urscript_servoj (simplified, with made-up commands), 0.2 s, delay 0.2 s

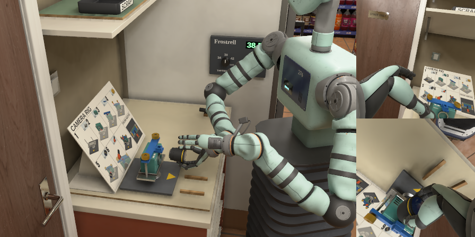R joints 49 21 -81 100 45 -130 -18, 443 -93 121, 89 -45 3, 7 7 -100, 42, tips 12 13 104, 19 67 105, 3 67 105. L joints 11 31 -18 130 46 -53 83, 434 88 294, 26 -86 -45, -95 -16 -25, 81, tips 13 10 103, 18 -89 104, 3 -89 105. Torso joints 392. Base. Camera 695 1130 952, -17 -86 -48, -98 20 -1
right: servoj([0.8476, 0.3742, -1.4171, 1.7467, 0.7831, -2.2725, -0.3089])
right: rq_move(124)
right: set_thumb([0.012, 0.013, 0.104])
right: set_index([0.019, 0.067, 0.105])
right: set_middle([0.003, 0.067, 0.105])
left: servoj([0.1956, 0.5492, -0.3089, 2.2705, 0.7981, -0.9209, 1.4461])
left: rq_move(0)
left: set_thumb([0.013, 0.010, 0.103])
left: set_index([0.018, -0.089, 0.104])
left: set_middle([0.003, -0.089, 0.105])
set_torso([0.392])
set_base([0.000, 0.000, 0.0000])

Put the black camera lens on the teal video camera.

right: servoj([0.9337, 0.3655, -1.4973, 1.6342, 0.7728, -2.0794, -0.4639])
right: rq_move(169)
right: set_thumb([0.015, 0.049, 0.092])
right: set_index([0.017, 0.044, 0.100])
right: set_middle([0.004, 0.052, 0.101])
left: servoj([0.1948, 0.5498, -0.3088, 2.2717, 0.7985, -0.9205, 1.4460])
